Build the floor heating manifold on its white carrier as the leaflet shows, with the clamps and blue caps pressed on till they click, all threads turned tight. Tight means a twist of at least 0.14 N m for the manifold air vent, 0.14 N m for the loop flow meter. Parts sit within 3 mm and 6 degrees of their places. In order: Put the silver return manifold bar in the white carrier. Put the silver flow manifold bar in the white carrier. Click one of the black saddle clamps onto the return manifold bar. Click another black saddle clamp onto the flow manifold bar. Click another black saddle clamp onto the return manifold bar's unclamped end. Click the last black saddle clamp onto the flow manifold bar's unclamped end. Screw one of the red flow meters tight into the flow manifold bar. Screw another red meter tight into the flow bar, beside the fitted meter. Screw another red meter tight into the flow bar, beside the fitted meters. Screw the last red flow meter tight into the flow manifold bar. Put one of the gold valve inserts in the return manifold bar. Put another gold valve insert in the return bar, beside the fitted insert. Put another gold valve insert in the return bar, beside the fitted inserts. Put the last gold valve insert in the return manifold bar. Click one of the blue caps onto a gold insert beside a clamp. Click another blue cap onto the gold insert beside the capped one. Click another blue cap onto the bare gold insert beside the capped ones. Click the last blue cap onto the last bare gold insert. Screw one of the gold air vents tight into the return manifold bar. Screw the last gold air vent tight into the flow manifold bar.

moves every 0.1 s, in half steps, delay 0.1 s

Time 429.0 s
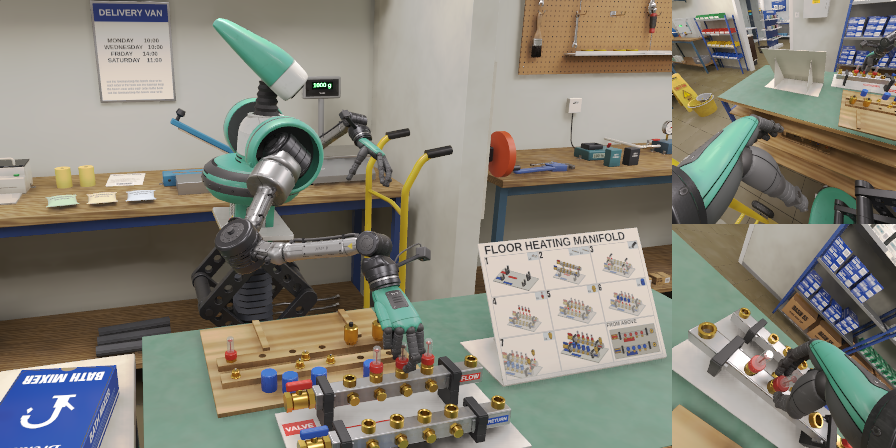C518 R531649511500600499546499411031t511523624i525567625m507572626r491540560l478540555e447617575 L523614715473584453415503553096t515512623i521394624m504394625r487393622l472396602e460617799

R501500502500478500500i499502501
R500500500500490500500t501501500r499501503l500500502
Rt501501500i500498500r499500502
R500498500r500500502l500500502
hold
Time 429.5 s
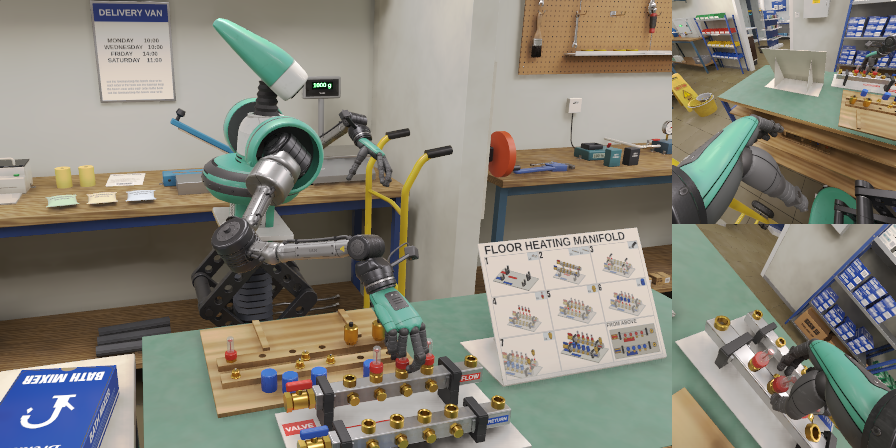C518 R532649511500600499558499418034t515522624i524571625m507571625r490540566l478540559e446617575 L523614715474584453415503553096t515512623i521394624m504394625r487393622l472396602e460617799

Rr500500501
Rt500503500i500497500m499498500l501499501
R498500501t500505500i500495500m499496500
Ri500495500m500496500
R498500501500502500500t500504500i500495500m500496500
R500500500500504500500t500504500i500495500m500496500
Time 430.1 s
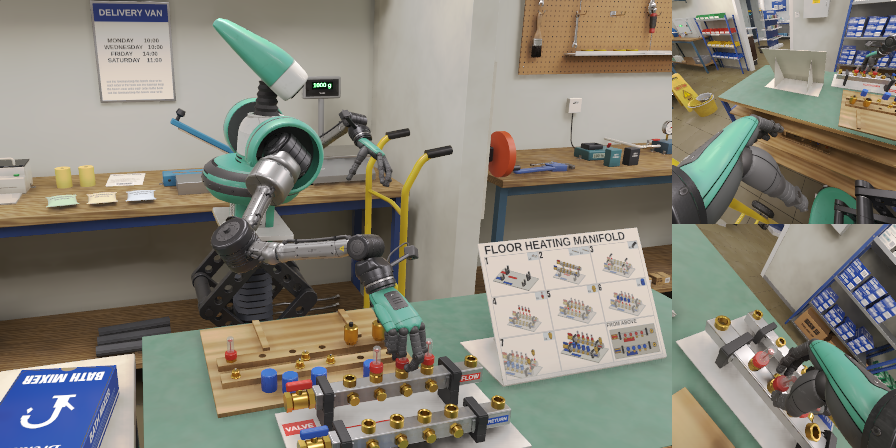C518 R531649512500600499557499418024t515527624i524566625m506567625r490540566l479539560e446617575 L523614715474584453415503553096t515512623i521394624m504394625r487393622l472396602e460617799

R501500502500504500500t500504500i500495500m500496500
R501498502500506500500t500501500i500495500m500496500
R500498500502512499500t500499500i500495500m500501500
R500500500500520500500t501502500i500499500m500499500
R500500500500536500500t502514497i499495498m500494498r500500498l500500499
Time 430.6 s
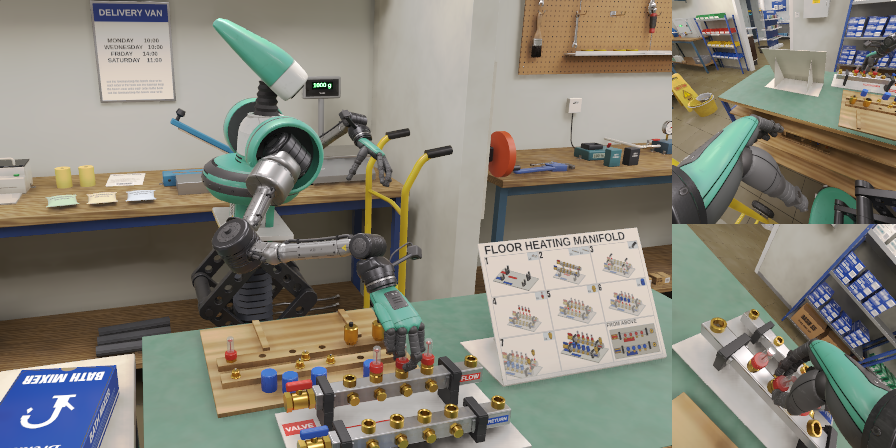C518 R532649511500600499549499413020t514528625i524560626m506566626r490540566l479539560e447617575 L523614715474584453415503553096t515512623i521394624m504394625r487393622l472396602e460617799

R499500498500552500500t502522493i498491496m500489496r500500497l500500497e523498492
R501500497501564502500t502521493i498490496l501500497
R499500496501570502500t503521493i498490496m499487495r500500497
R497498495500572500500t506523491i498490496m498485494r500500497l501501498
R495498496500572500500t509526490i498490496m498484493l501500498
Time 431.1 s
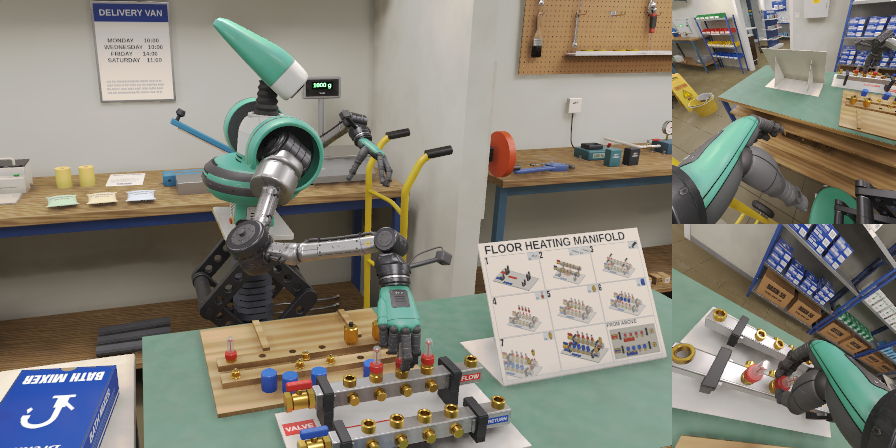C518 R532649511501600500496500400015t509531624i524557624m507565626r490540562l479539556e457618573 L524614715473584453415502553096t515512623i521394624m504394625r487393622l472396602e460617799

R493498497501560502500t512529488i498490496m499482492r500500497l500500498e548490485
R493498497499546503500i498491497l500500498
R492496498501528502500r500501497l500500498
R492498498500514500500t513529489i498494498m498481492l500501498
hold
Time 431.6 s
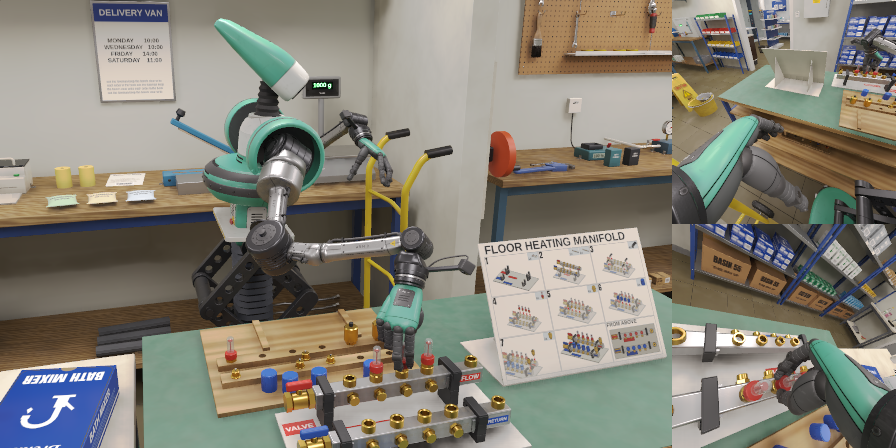C518 R533649511500600499463499407013t508532623i524553624m508566626r490540558l479540553e465616571 L524614715473584453415502553096t515512623i521394624m504394625r487393622l472396602e461617799

Rt516529488m498481491r500501498l500501499
R490498499
hold
Rt509529488i498493497m497478490r499501499l500501499
Rt498513495i499494498m498484494
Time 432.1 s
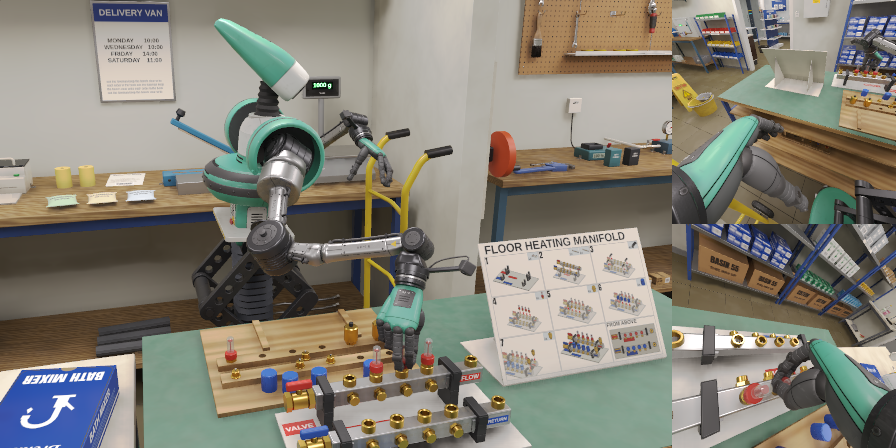C518 R532650510500600499462499408000t525546620i523555624m508561624r490542556l478541552e465616571 L524614715473584453415502553096t515512623i521394624m504394625r487393622l472396602e461617799

Rt496499501i500496499m499498499r500501500
R494494509t496491503i500498499m501506501r501499501l500499501
Rt495491503i499499499m501506501
R496494508t494490503i499499499m501506501
R494484506t494491502i500501499m501504500
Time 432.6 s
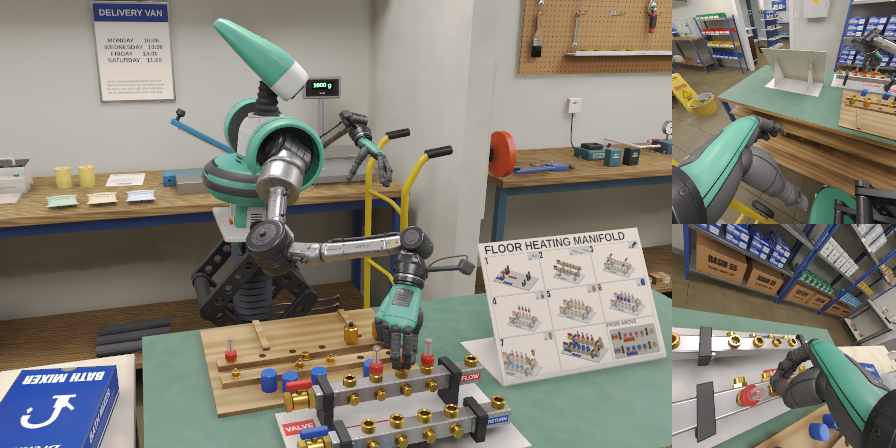C518 R532649510500600499461499408003t527543621i523556624m508565625r491541557l478541552e465616571 L523614715473584453415502553096t515512623i521394624m504394625r487393622l472396602e461617799

R495472503t493487502i500506500m500506500r500500501l501500501
R497458502t491480502i501516500m499510500r499500503
R493446504502494499500t491478501i500518501m498510500r499499503l501499505
R469442515503476501500t495487501m499506500r500499506
R439446528501454502500t498496501m499501500e420514520
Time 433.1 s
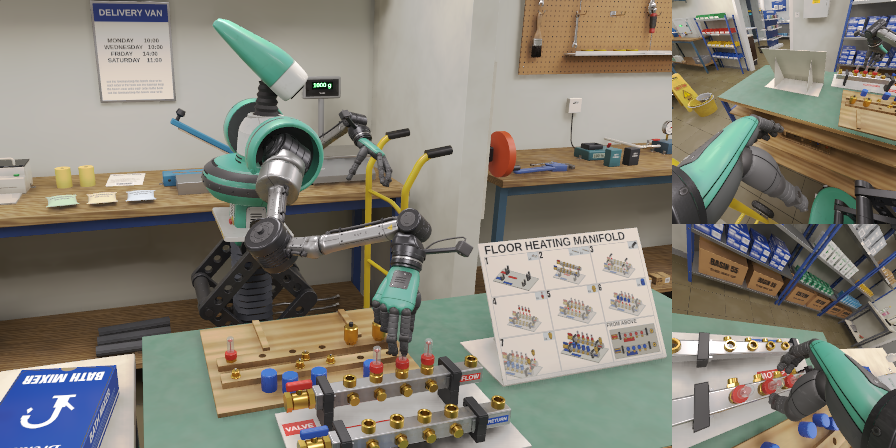C518 R530639511501600500464500407042t516518624i524573625m507577625r490540560l479540555e465615570 L523614715473584453415503553096t515512623i521394624m504394625r487393622l472396602e460617799

R410464538500434500500r500500504l500500502e382526543
R393482545500422500500l500500502e362532567
R385498550500418500500t500501500r500500502e362532589
R387508551500418500500
R389516550500416500500l500499501
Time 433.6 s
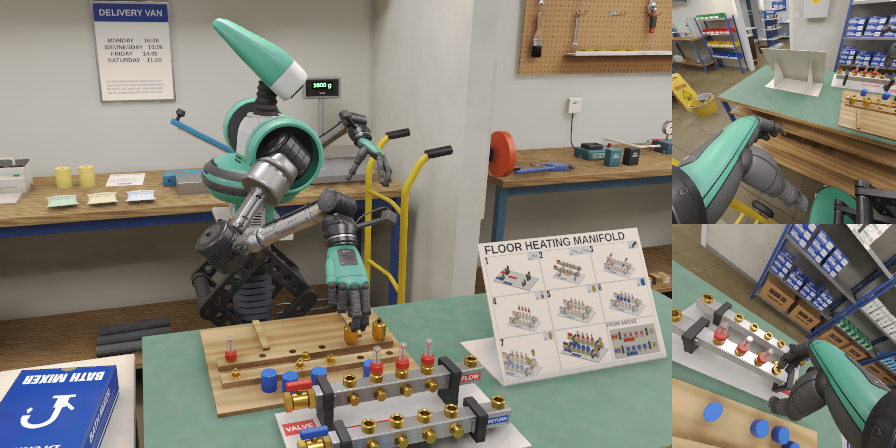C518 R503633523500600499533499406044t515517625i524576625m506577625r490540566l479540559e430622589 L523614715473584453415503553096t515512623i521394624m504394625r487393622l472396602e460617799

R389522550502416499500e423522609
R386526549502416499500e449524601
R387530551502416499500e461514586
R388532548502416499500e481516565
R390532547502418499500e512532540
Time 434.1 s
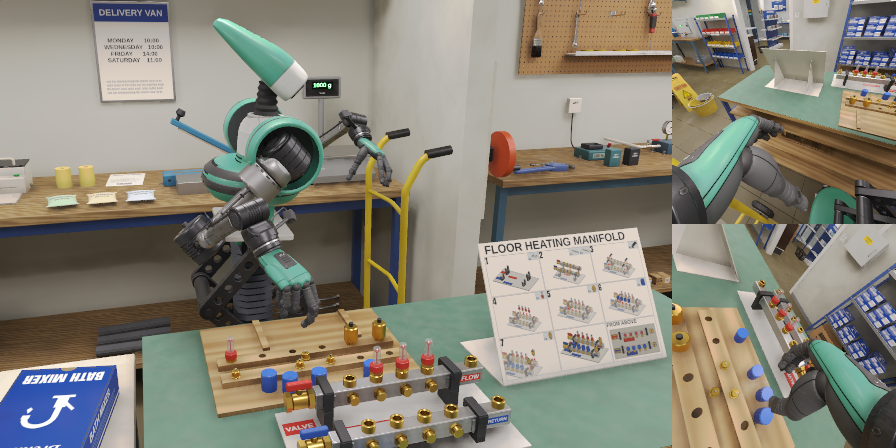C518 R473639536499600498588500453044t515518625i524576625m506577625r491540566l479539560e417627613 L523614715474584453415503553096t515512623i521394624m504394625r487393622l472396602e460617799

R392536548503418498500e534542518
R397538547504420499500e525526505
R408534542503430501500e507506500
R422528535503442501500e496496498
R443520526503456501500e487488499
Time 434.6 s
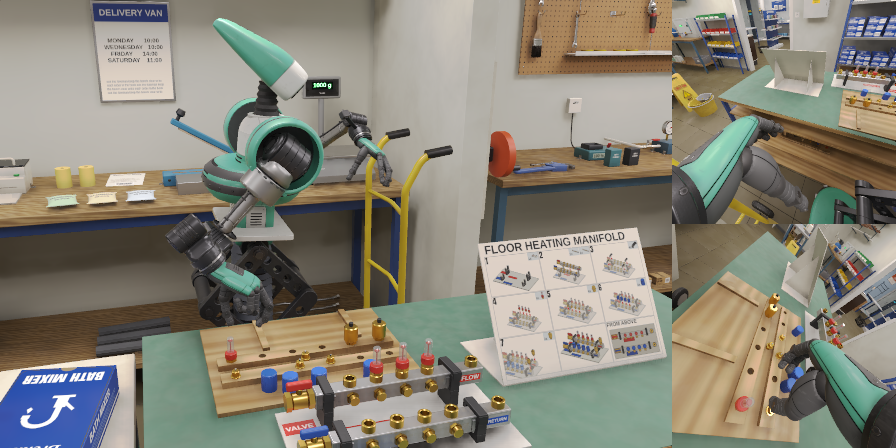C518 R448648547500600498599500515044t515518625i524576625m506577625r491540566l479539560e420632616 L523614715474584453415503553096t515512623i521394624m504394625r487393622l472396602e460617799

R465514516503470501500e479480502
R482508509503484501500e482484502
hold
R498502501
hold
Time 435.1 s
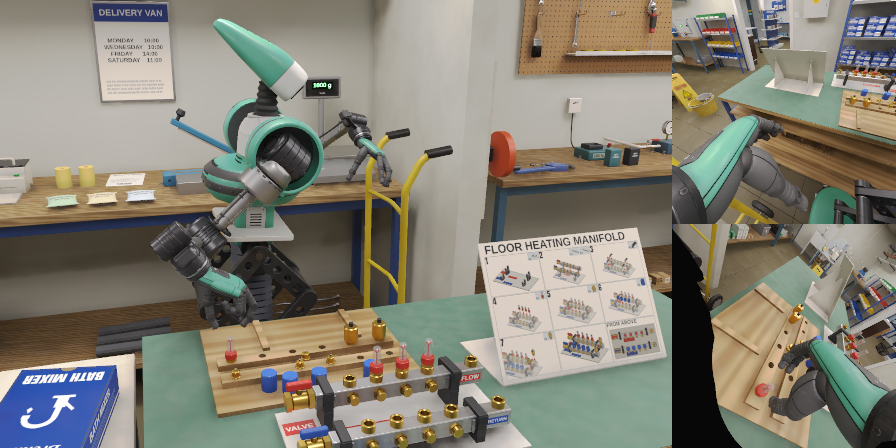C518 R443650550500600500596500529044t515518625i524576625m506577625r491540566l479539560e417629616 L523614715474584453415503553096t515512623i521394624m504394625r487393622l472396602e461618799

hold
hold
R502516499t500506500i500496501m500495500
R502532496498500501500e517516503
R501540497i500496500m500495500e524524503
R502538499t500505500i500494500m500495500e522522504
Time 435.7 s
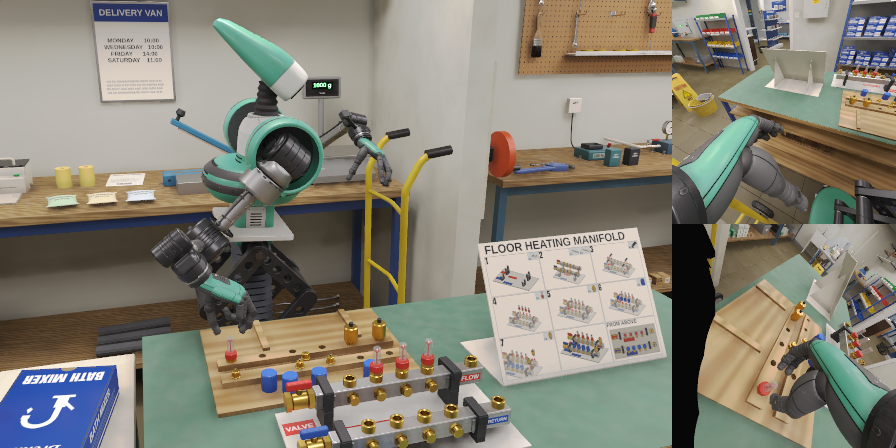C518 R443655549500600499596500529034t515523625i524572626m506572625r491540566l479539560e420632617 L523614715474584453415503553096t515512623i521394624m504394625r487393622l472396602e460617799

R502534499t500505500i500494500m500495500e518518505
R500526500t500505500i500495500m500495500e514512503
R500516500t500505500i500494500m500495500e508508502
Rt500505500i500494500m500495500
Rt500505500i500494500m500495500
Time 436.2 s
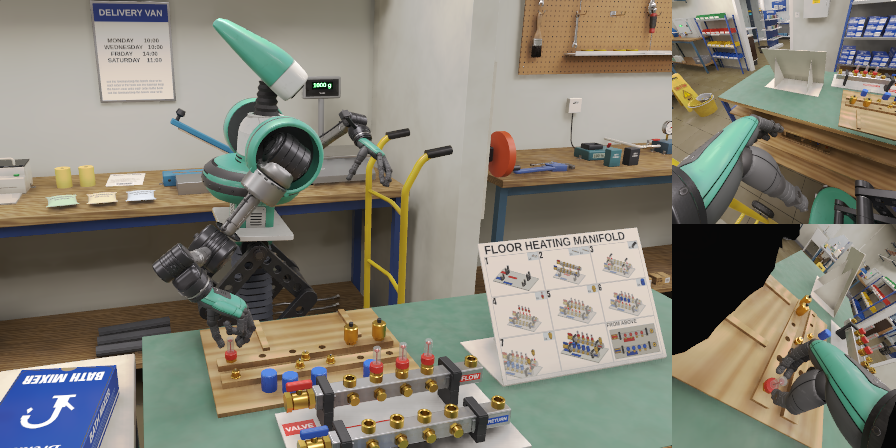C518 R443661549500600499596500529020t515529625i524564626m506565625r491540566l479539560e423635617 L523614715474584453415503553096t515512623i521394624m504394625r487393622l472396602e460617799

Rt500506500i500494500m500495500
Rt500506500i500494500m500495500
Rt500506500i500494500m500495500
Rt500500499i500499499m500495500
Rt500505499i499496499m500499500
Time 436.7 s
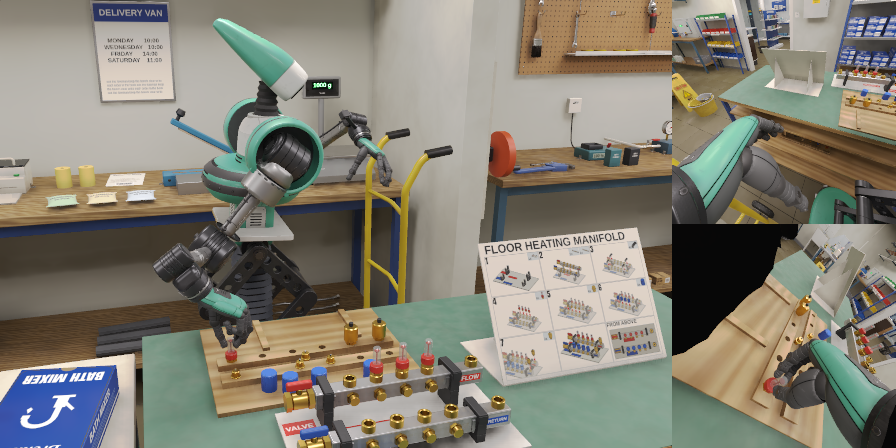C518 R443661549500600499596501529009t515534626i524557626m506558626r491540566l479539560e423635617 L523614715474584453415503553096t515512623i521394624m504394625r487393622l472396602e460617799

Rt501510497i499495498m500498498r500501499l500501499
Rr500500497l501500497
R500498500t501509498l501500497
R500482500t501508498r500500497l501500497
R502464499r500500497e484482494
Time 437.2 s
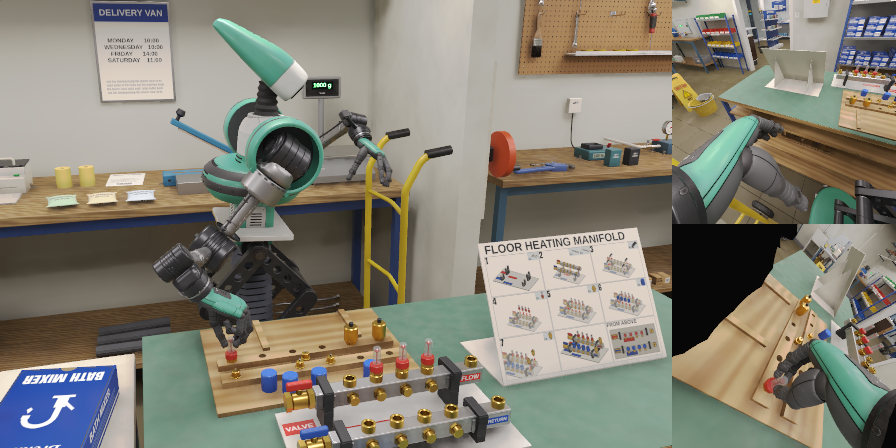C518 R443660549500600499596501529008t515535625i524557626m507558625r491540563l479539556e423635617 L523614715474584453415503553096t515512623i521394624m504394625r487393622l472396602e460617799

R515448490500498500500e476470482
R531442477500496500500m500497499r499501498l500501499e471458467
R554442459500492500500l500501499e473450446
R573446444500490500500i499494499l500501499e495454424
R588452434500490500500t502509497i499494498m499496498r500501498l500501498e522464411
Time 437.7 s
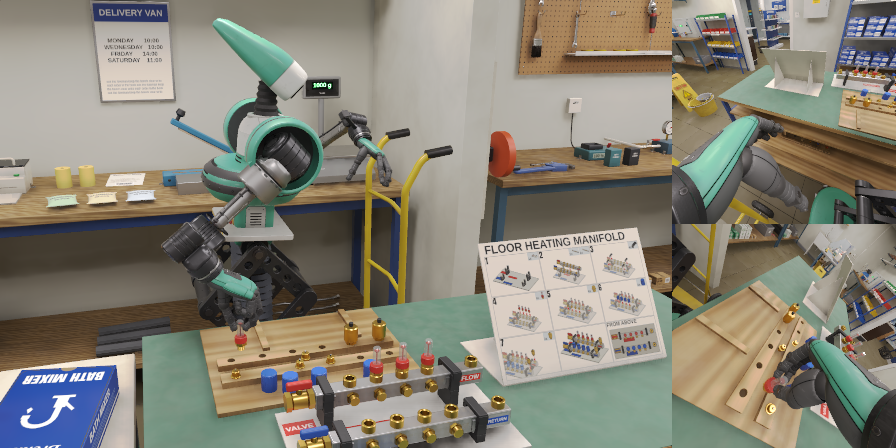C518 R454646541499600499594501534008t515535625i525557626m507558625r490541560l479540555e418624606 L523614715474584453415503553096t515512623i521394624m504394625r487393622l472396602e460617799

R595458430499490498500t502510497e527454407
R597466429499488498500i498494498r500501498e534450410
R597470429500488500500l500500499
R599474429499488498500r500501499
R601478428497488499500
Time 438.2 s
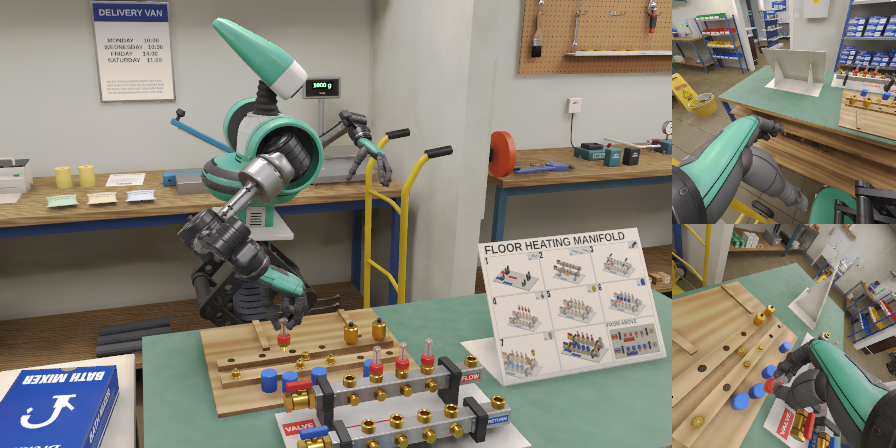C518 R479637523500600500590500544007t515536625i524557626m506558625r490542558l478541552e430613582 L523614715474584453415503553096t515512623i521394624m504394625r487393622l472396602e460617799

R598484427497490499500
R594488428497490499500
R583494437497490499500
R569500449497490499500
R548506463
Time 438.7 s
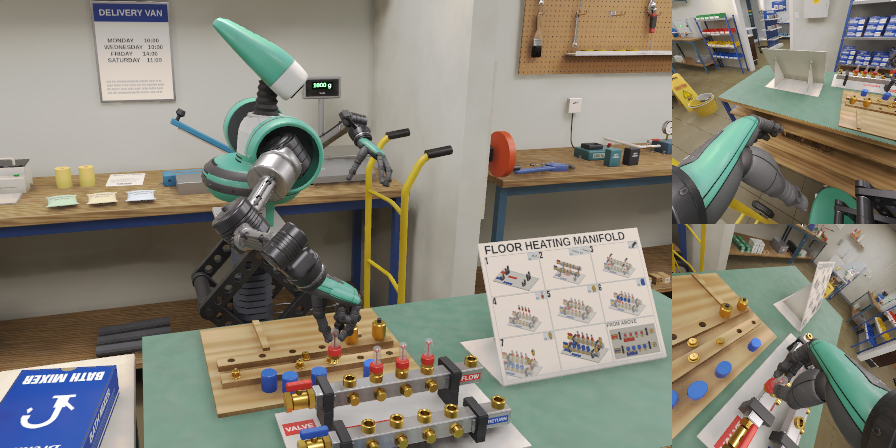C518 R502635506500600500585500552007t515536625i524557626m506558625r490542558l478541552e453600566 L523614715474584453415503553096t515512623i521394624m504394625r487393622l472396602e460617799

R528510477
R512510489498498501500
R504504495
hold
R500498500499500498500
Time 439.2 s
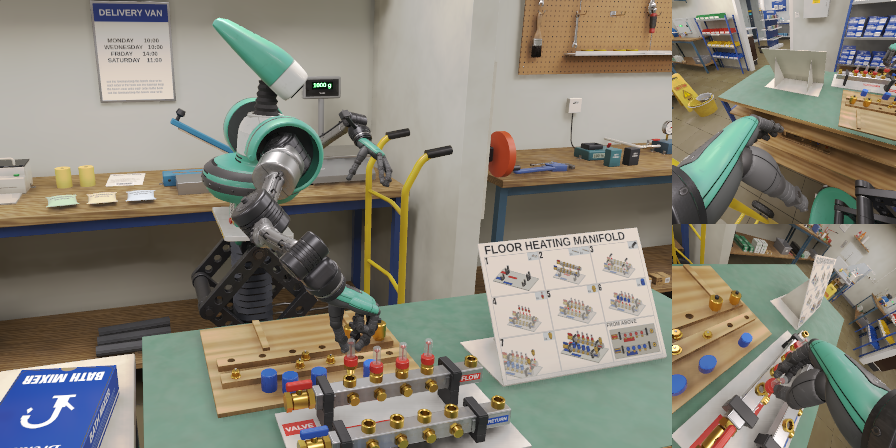C518 R506637503499600499585501553007t515536625i524557626m506558625r490542558l478541552e460597564 L523614715474584453415503553096t515512623i521394624m504394625r487393622l472396602e460617799

hold
hold
R497502499503500501500
R497506499507500500500
R497512499508500502500
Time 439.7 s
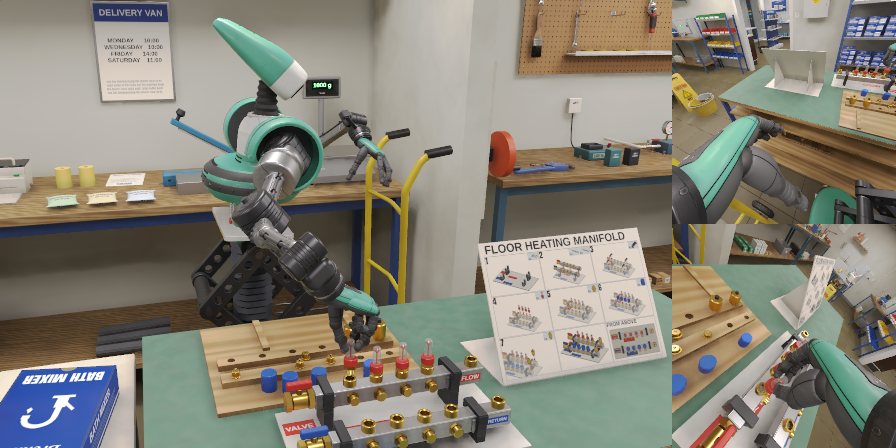C518 R506637503500600501585499553007t515536625i524557626m506558625r490542558l478541552e461596564 L523614715474584453415503553096t515512623i521394624m504394625r487393622l472396602e460617799

R497516499507500500500
R500516500
R500514500
R500508500500508500500
R500502500500518500500
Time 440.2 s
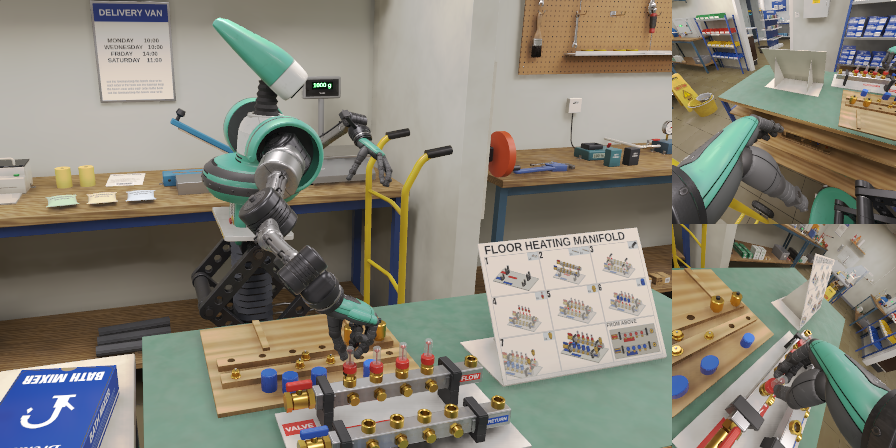C518 R506641503500600505586498552007t515536625i524557626m506558625r490542558l478541552e463597563 L523614715474584453415503553096t515512623i521394624m504394625r487393622l472396602e460617799

R498500501500538500500
R498500501500560500500
R498500501500588500500i498493497m500497499
R498500501500608500500
R498500504499616498500
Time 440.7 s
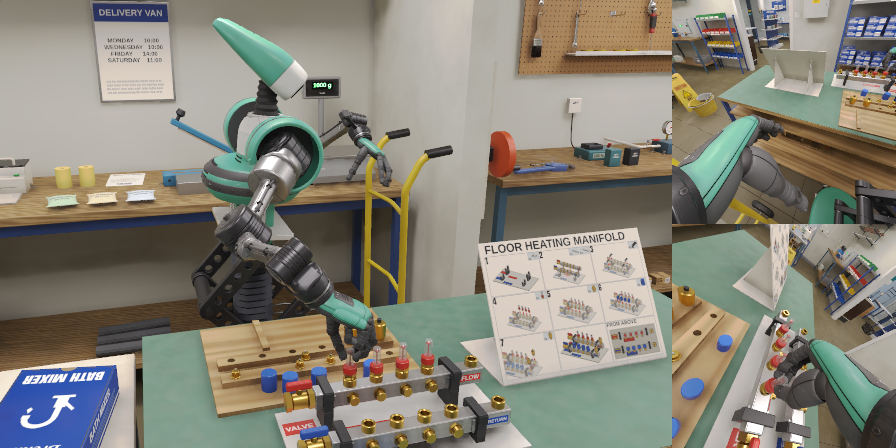C518 R505641503501600504600499503007t514536625i524557626m506558625r490542558l478541552e450607569 L523614715473584453415503553096t515512623i521394624m504394625r487393622l472396602e460617799

R499500503497618499500
R501500502498618501500e462540547
R501500502498618501500
R501500502498618501500t504508498
R503500501501618502500
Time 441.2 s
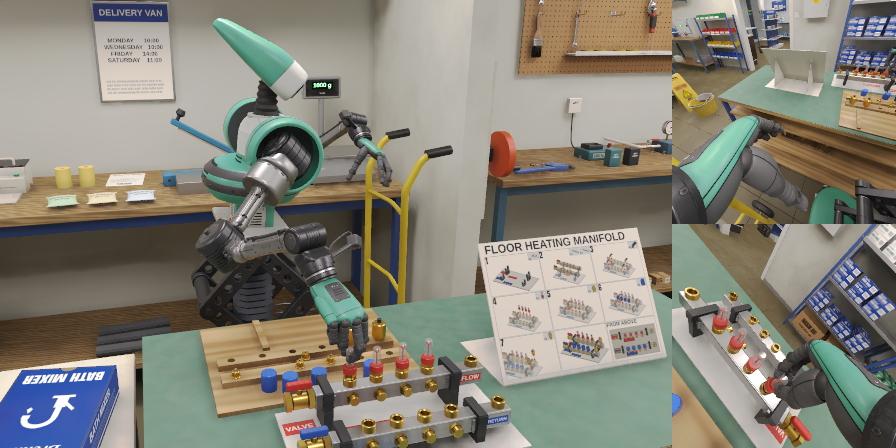C518 R506641504503600499543498410006t514536625i524557626m506558625r490542558l478541552e437621583 L523614715474584453415503553096t515512623i521394624m504394625r487393622l472396602e460617799

R502500499501620502500
R502498499502620503500
R502498499502620503500e588486456
R500498500502614503500
R500498500502584503500
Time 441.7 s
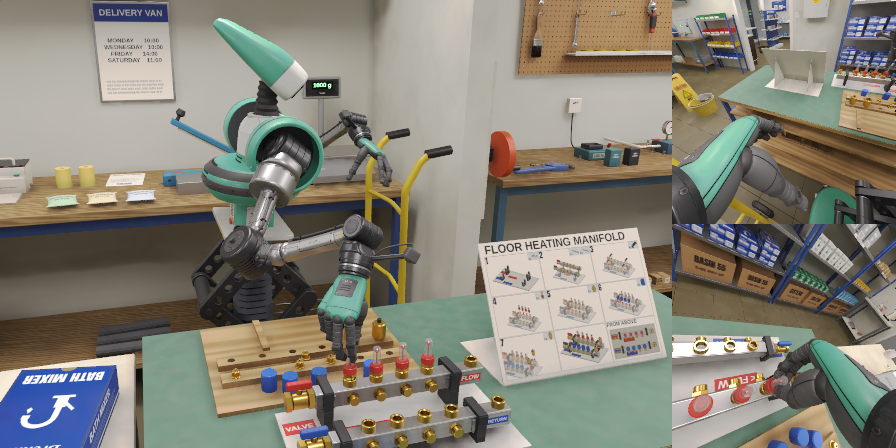C518 R506641504502600497443499418007t514535625i524557626m506558625r490542558l478541552e455621575 L523614715474584453415503553096t515512623i521394624m504394625r487393622l472396602e460617799

R499498498502552503500e541472475
R497496499501534502500e497438463
R497498499501520502500e483438468
R498498501503508501500
hold
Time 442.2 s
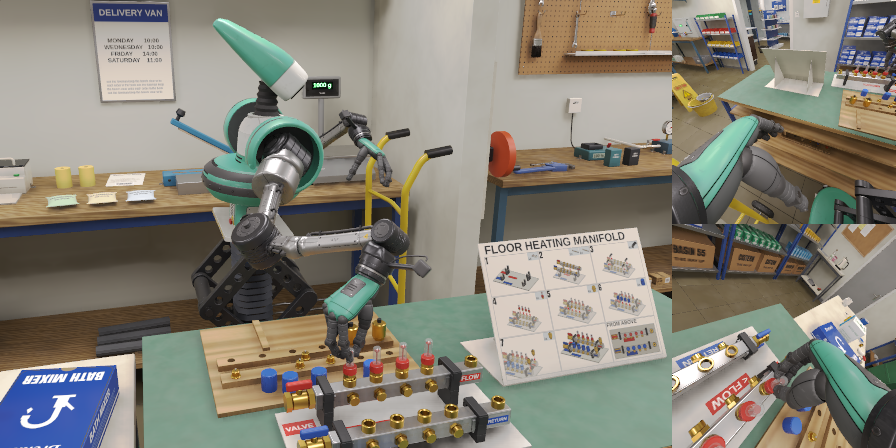C518 R506641504500600498422499438007t514535625i524556626m506557625r490542558l478541552e458611569 L523614715474584453415503553096t515512623i521394624m504394625r487393622l472396602e460617799

R498498501
Rt503508498i499495499
Rt501503500i500498500m500499500
R497500499503494501500t500499500i500501500m500501500
R497500499503476501500t500499500m500501500
R498500501500454500500t500498500i499502500m500502500
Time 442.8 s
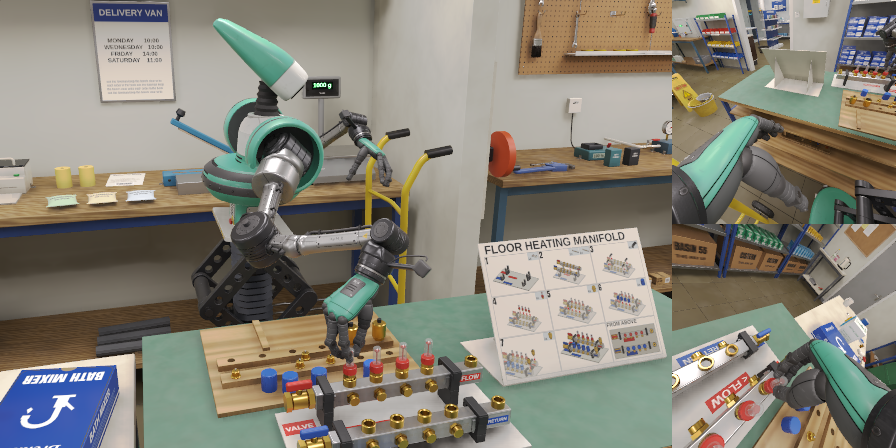C518 R506641503500600500426500433010t514533626i524558626m506558625r490542558l478541552e456611569 L523614715474584453415503553096t515512623i521394624m504394625r487393622l472396602e460617799

R498500501500424500500t500498500i500503500m500503500e430504520
R498500501500400500500t500495499i500506499m500506500r500500501l500500501
R498500501500386500500i500507499m500506500r500498503l501498503e422526545
R500500500499384498500i500505499m500503500r500497504e445544551
R500500500499384498500t501499500i500502500r500498504l501498503
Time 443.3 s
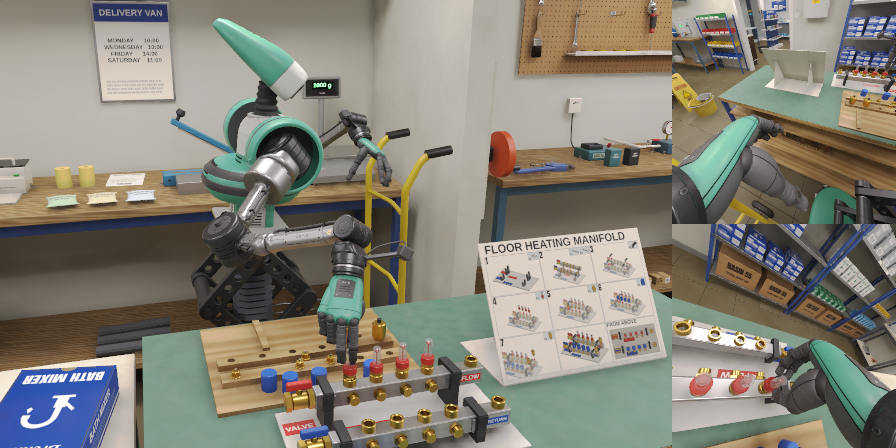C518 R506642504499600500503500400022t514528625i524565625m506565625r490540560l479539555e439616578 L523614715474584453415503553096t515512623i521394624m504394625r487393622l472396602e460617799

R500500500499384498500r500499503l500499503
R499498498499384498500l500500502
R499498498501384497500r500500502l500500502
R501498497501384497500r500500502e529490476
R501500497501384497500l500500502e558492464
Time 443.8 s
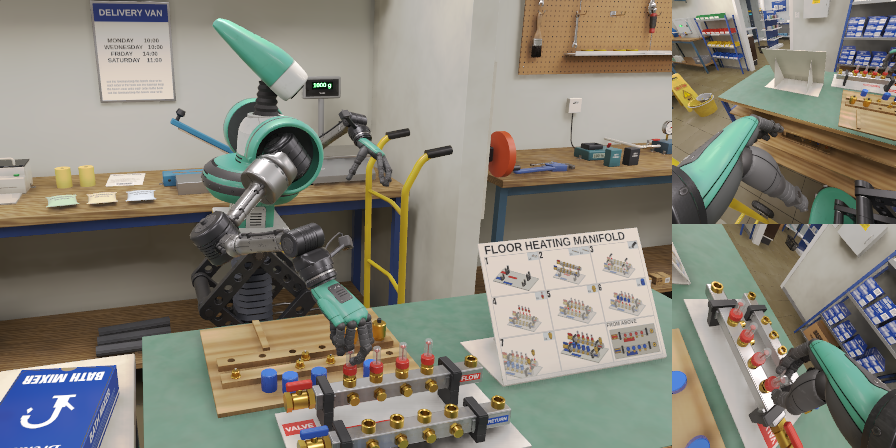C518 R505642504498600500582501442022t515528625i524565625m506564625r490539564l479539558e434614580 L523614715474584453415503553096t515512623i521394624m504394625r487393622l472396602e460617799

R503500498501382497500r500501501
R503498501499386498500r500501501
R503498501500408500500
R500498500500436500500
R500498500500464500500
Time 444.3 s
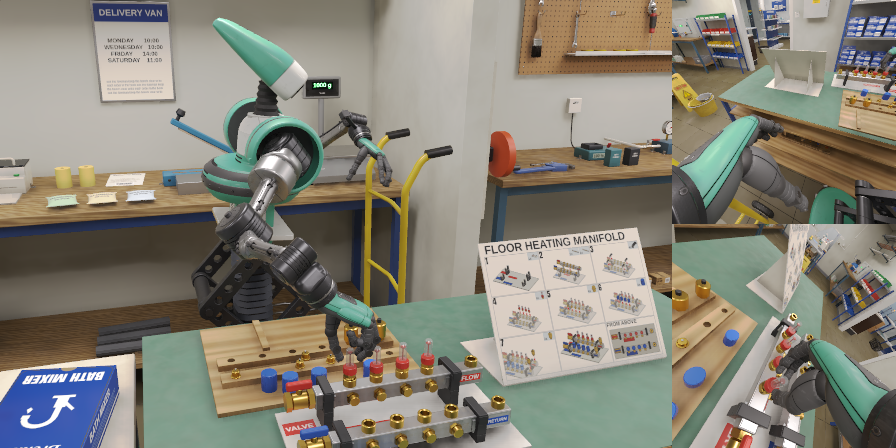C518 R506642503500600499595500531022t515528625i524565625m506564625r490540566l478539560e450606569 L523614715474584453415503553096t515512623i521394624m504394625r487393622l472396602e460617799

R498498501500484500500
hold
hold
hold
R502500499498502501500t500506499i500496500m501496500
hold
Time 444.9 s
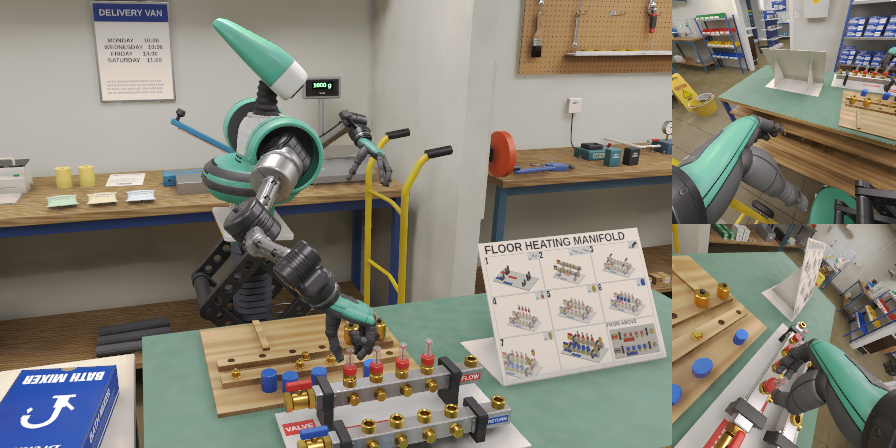C518 R506641503500600499591500542021t515528625i524565625m506564625r490540566l478539560e455603566 L523614715474584453415503553096t515512623i521394624m504394625r487393622l472396602e460617799

R500500500500504500500t500506500i500495500m500495500
R500500500500506500500t500504500i500495500m500495500
R500500500500510500500t500498500i500495500m500495500
R500500500500518500500i500495500m500495500
R500500500500538500500t500503499i499499499m500499499
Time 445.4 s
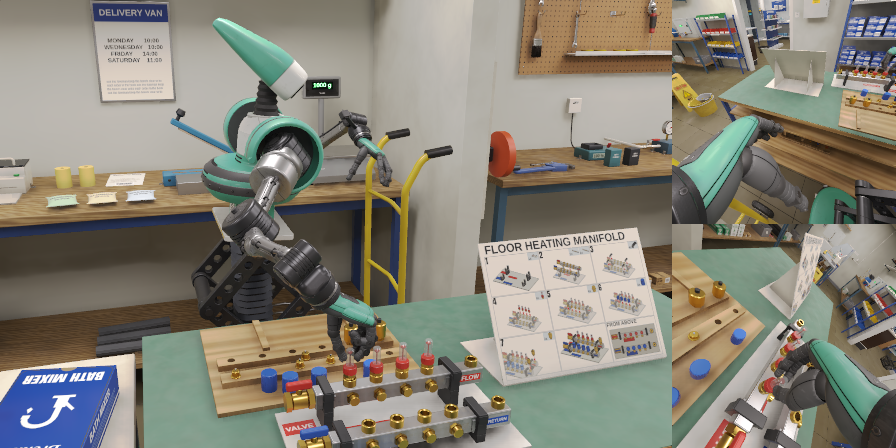C518 R506641503500600499593501536010t515533624i524558626m507557626r490540566l478539560e453604567 L523614715474584453415503553096t515512623i521394624m504394625r487393622l472396602e460617799

R497500499500560500500t500508499i499498499m500498499r500500499l500501499
R497500499500584500500t501513497i499497498m499497497r500500497l501500497
R498500501500604500500t502512497i499494498m499495497l501501497
R499500503499614498500m499494497r500500497
R501500502499616498500t503509497i498493498m500495498r500500497l501500498
